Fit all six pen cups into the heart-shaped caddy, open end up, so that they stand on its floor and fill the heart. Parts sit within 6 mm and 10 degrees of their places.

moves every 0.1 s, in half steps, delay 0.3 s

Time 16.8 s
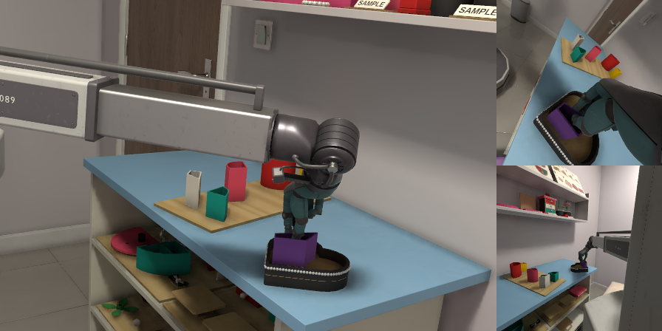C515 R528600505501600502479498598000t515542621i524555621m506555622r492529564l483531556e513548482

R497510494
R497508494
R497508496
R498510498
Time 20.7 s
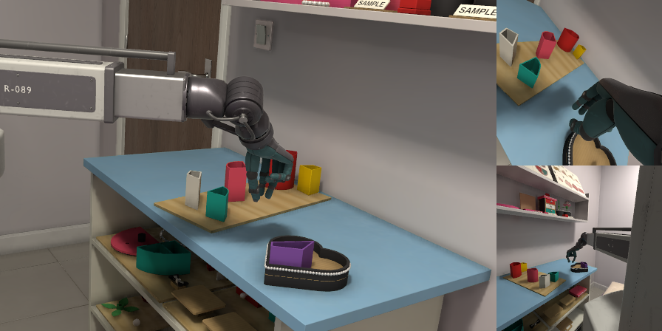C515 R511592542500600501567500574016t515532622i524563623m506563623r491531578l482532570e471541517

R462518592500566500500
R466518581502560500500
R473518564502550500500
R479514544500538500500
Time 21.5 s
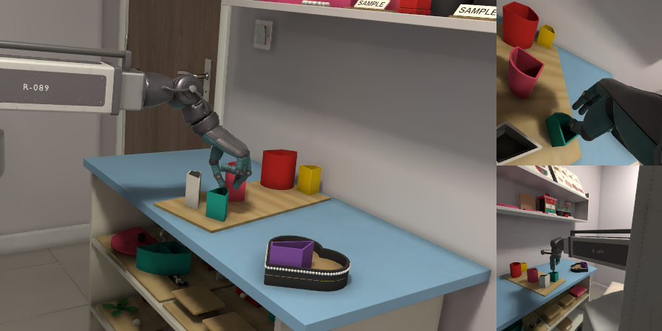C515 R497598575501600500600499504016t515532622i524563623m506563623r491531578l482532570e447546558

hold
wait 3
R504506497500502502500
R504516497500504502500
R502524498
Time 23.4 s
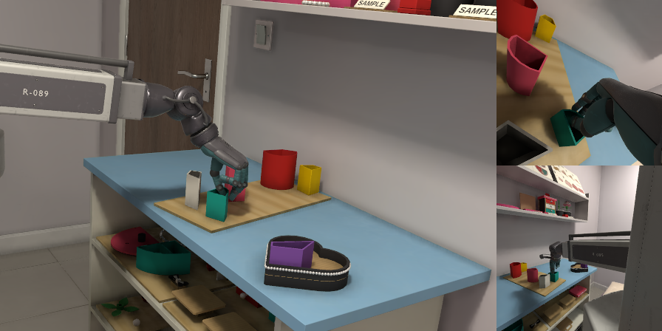C515 R497605574500600500600500502002t515540621i523559622m506556622r491531578l482532570e448551558

Rt501509495i499500500m500498497r500499497l501500498
Rt502514493i498496499m500494496r500499496l502499496
Ri499494498r500499496
Rt501510495r500499496l502500496
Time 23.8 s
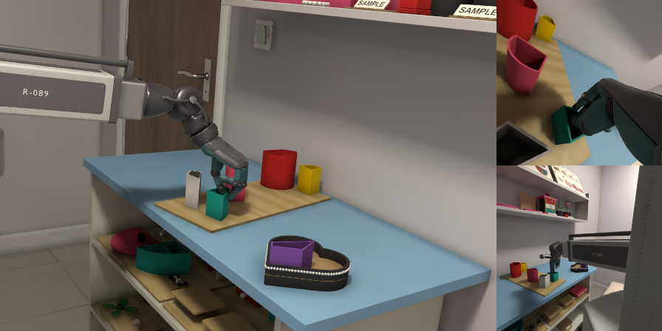C515 R497605574500600500600500502000t516542621i524559622m506555622r491531578l482532570e448551558

Rr500499496l502500496
Rr500499496l501500496
Ri499495499r500499496l501499496
Rm499494497r500499496l500499496
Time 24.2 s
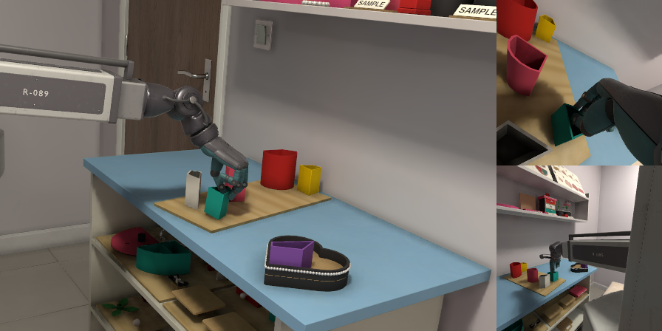C515 R497605574500600500600500502000t516543620i524558622m507555622r491529573l483531564e448551558

R502494498r500499496l500500497
R502488498t500511496i499494498m499493497r500499496
R502480498
R503472495500502500500r500500497l500501499
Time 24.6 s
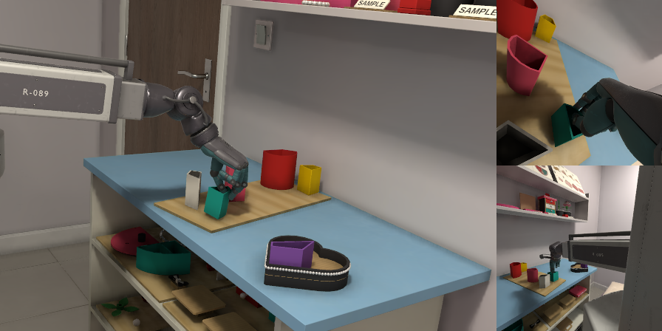C515 R497604574500600500600500502000t516543620i523558622m506554622r492528569l484530559e448551558

R513462481500506500500
R528458464498512500500
R543456446498518500500r500501498
R555456431498524498500
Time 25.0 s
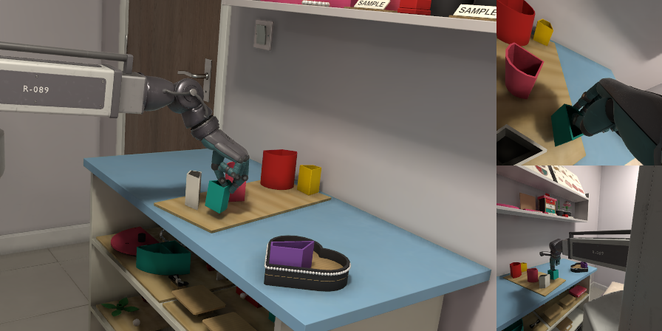C515 R498598573500600500600500500000t516543621i523558622m506554622r492528566l483531557e449546557

R564458417498532498500
R569460410498536498500r500501498
R573462406497540496500
R570468404495544497500
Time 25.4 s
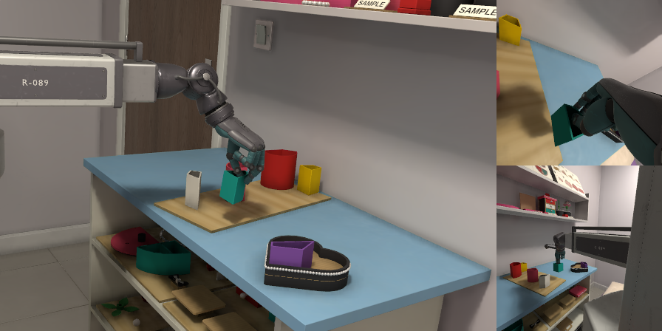C515 R509589559500600499598500483000t516543621i523558622m506554622r492528565l483531557e458539551

R572472402495546495500
R572476402495546495500
R572484400495548495500
R569490398497548494500
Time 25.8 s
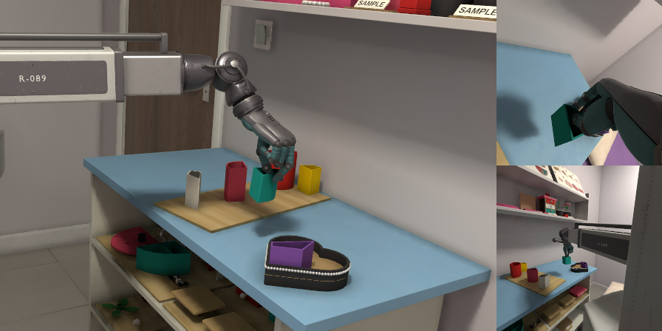C515 R523582539502600497588497453000t516543621i523558622m506554622r492529565l483531557e473533543

R565500397497548494500
R559508398497546494500
R550520404497542494500
R537532414497538494500
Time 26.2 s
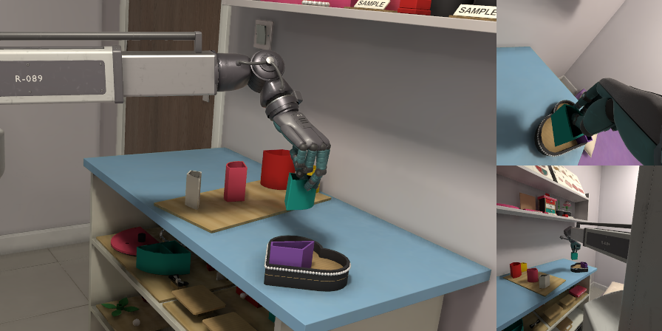C515 R538579518503600494567493426000t516543621i523558622m506554622r492529565l483531557e490532534

R522544429497534494500
R509552446497530496500
R496552464497522496500
R488546478500516498500
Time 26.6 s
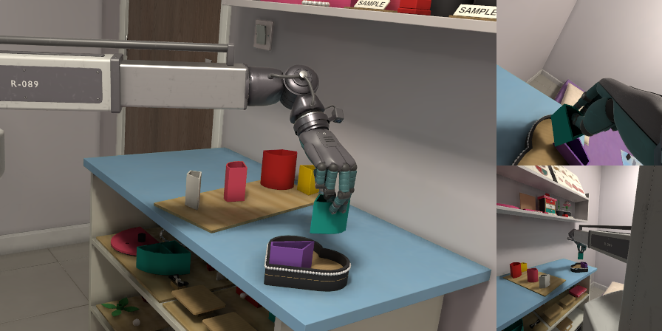C515 R546586500505599491543490410000t516543621i523558622m506554622r492529565l483531557e503538525

R488528488
hold
hold
hold
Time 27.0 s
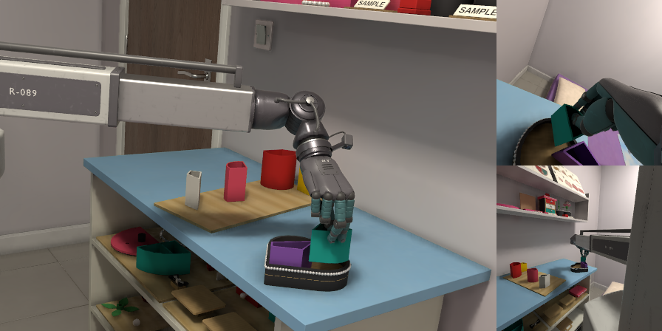C515 R544595495506599490532489406000t516543621i523558622m506554622r492529565l483531557e504546522

R500502500500502500500
R496502503500504500500
R495504505500506500500t500511495i499495499m500492496r500500498
R493504507
R495506505
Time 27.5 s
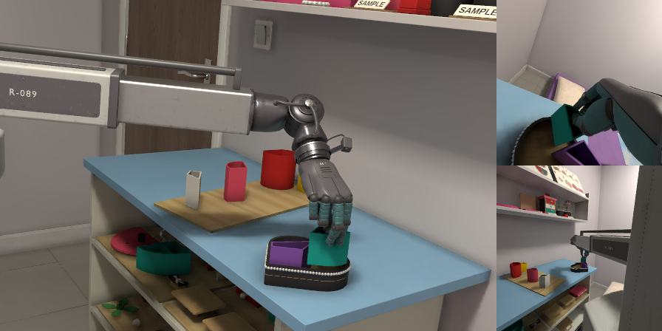C515 R544595495506599490531489405000t516543621i523558622m506554622r492529565l483531557e504547523

R498508502
R500510500
R500510498500500502500
R499510496
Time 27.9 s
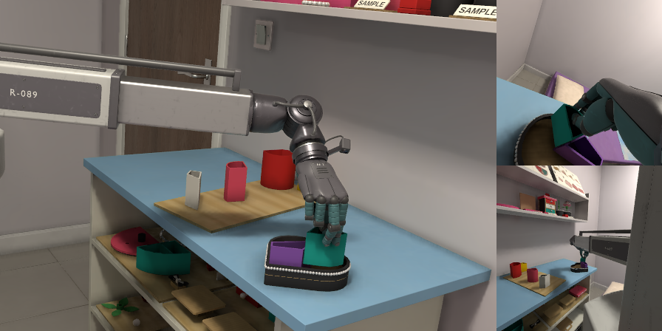C515 R542596496505599490529489405000t516543621i523558622m507554622r492529564l483531557e504548524

R499512496
R499512496
R499512496
R499510496
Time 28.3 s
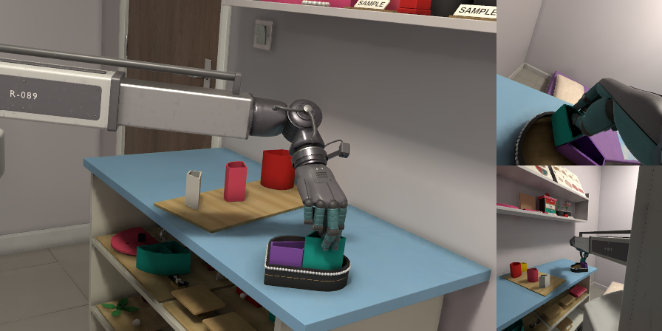C515 R542598496505599490529489405000t516543621i523558622m507554622r492529564l483531557e504550524

R499510496
R500510498
R502508498
R502506500
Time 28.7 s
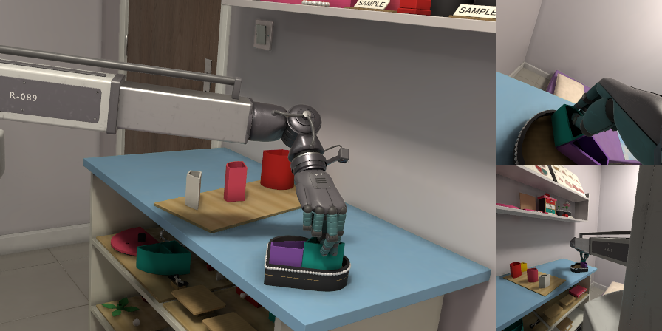C515 R542601495505599490529489405000t516543621i523558622m507554622r492529564l483531557e504552523

hold
R502500498
R502500498
hold
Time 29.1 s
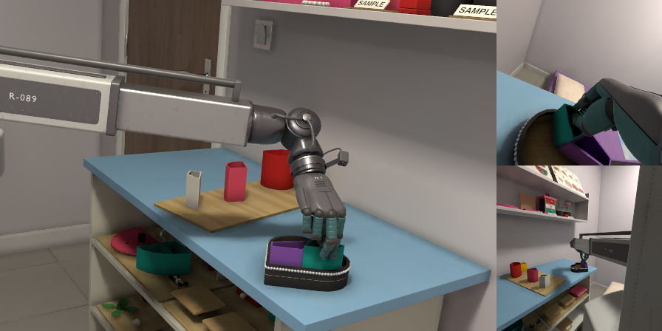C515 R542602495505599490529489405000t516543620i523558622m507554622r492529564l483531557e504552523

hold
hold
hold
Rt499508497i500497499m499494497r500500499
Rt500503499i500499500m500498499
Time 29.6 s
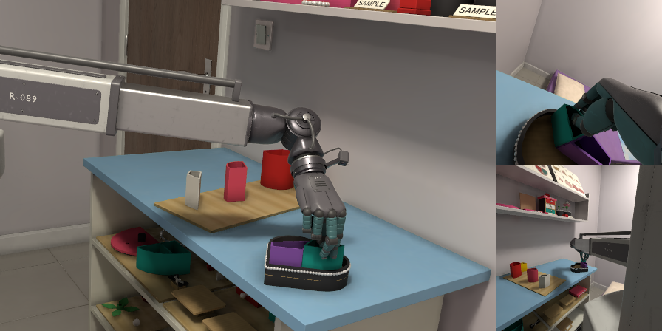C515 R542602495505599490529489405000t515543621i524558622m507554622r492529564l483531557e504552523

Rt500499500i499500500m500501500r499500500l500500499
Ri500501500r499500500l500500499
Rt500499500m500501500r500500499l500500501
Rt500499500i500501500r501500500l500500501
Rt500497500i500503501m500503500
Rt500497500
Rt500497500i500501500m500503500r499500502l500500502
Rt500497500m500502500r499501507l500500505
R500498500t500497501r499501505l500500507
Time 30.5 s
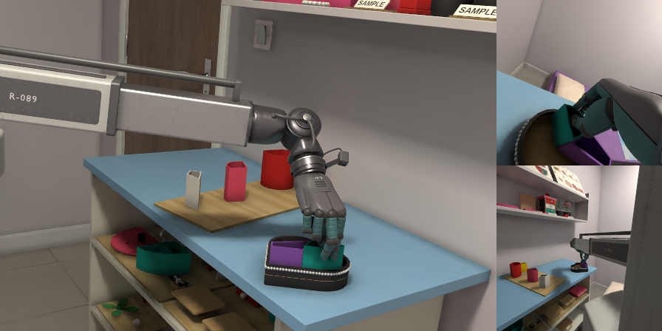C515 R542602495505599490529489405006t515539621i523562623m507558622r493529564l482531557e504552523

R500490500t500497501m500502501l500501509
R500480498r500501503l500501505
R500466498r500501503l500501504
R500456500500498500500t500499500r500501503
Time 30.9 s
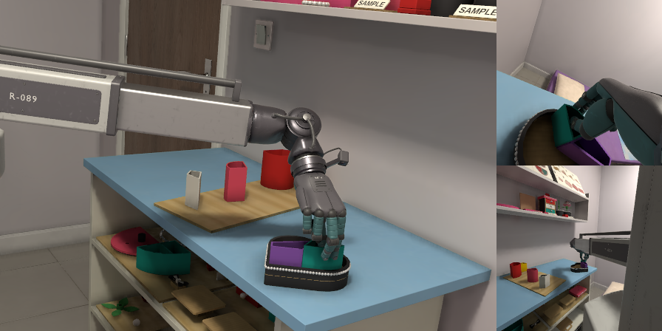C515 R542601496505599490529489405011t515535622i523561622m507560622r492530571l482531563e504551523

R500452514500494500500t500499500r500501503l500501502
R501456530500490500500r500501503l500501502
R503464548500484502500
R503470564501478504500r500500502l501500503
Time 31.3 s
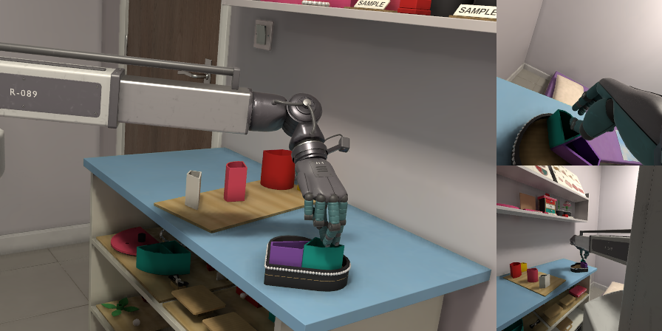C515 R542592497505599490530489405012t515534622i523561622m507561623r492531575l482532567e503544524

R502478579501470504500
R502482591501466504500l500500501
R502488601501462504500l500500501
R503494609501458504500
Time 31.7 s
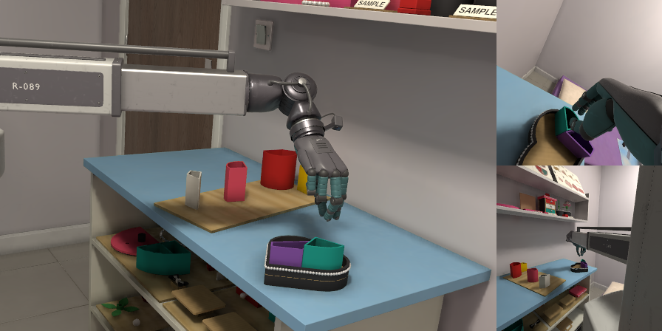C515 R543586510504599491545490412013t515534622i523561622m507561623r492532578l482533570e500538533

R504498615503456504500
R505500617503452504500
R503504619503450504500
R503506619503450504500
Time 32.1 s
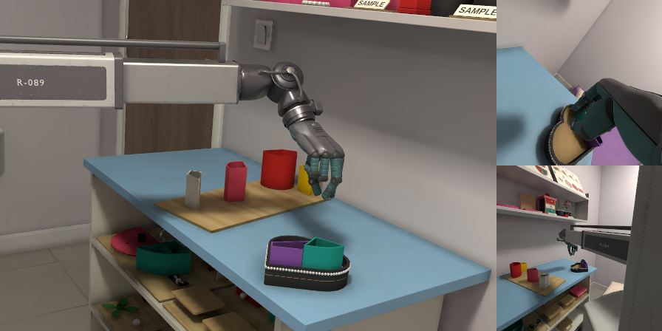C515 R543584533504600492570492429013t515534622i523561622m507561623r492532578l482532570e496536548

R505508619503448506500
R505510617505446505500
R505512617505446503500
R505512619505448503500
